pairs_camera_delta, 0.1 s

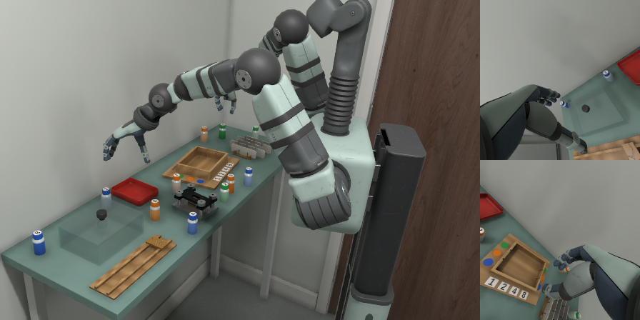R -49 -176 1600, -5 88 47, -80 -32 51, 36, tips 13 14 105, 20 61 106, 5 64 105, -9 33 56. L -287 -8 1203, -8 89 45, 99 13 -10, 81, tips 13 10 103, 18 -89 104, 3 -89 105, -11 -90 102. Base. Camera 825, 8 -89 -45

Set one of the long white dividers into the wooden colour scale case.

R: position x=+13 y=+6 z=+34 rotation rx=+0.3 ry=+8.5 rz=+4.4 grip=-17 thumb thumb_x=+0 thumb_y=+10 thumb_z=+0 index index_x=+0 index_y=-6 index_z=+0 middle middle_x=+0 middle_y=-12 middle_z=+0 ring ring_x=+0 ring_y=+0 ring_z=+0 | L: position x=+0 y=+0 z=+0 rotation rx=+0.0 ry=+0.0 rz=-0.1
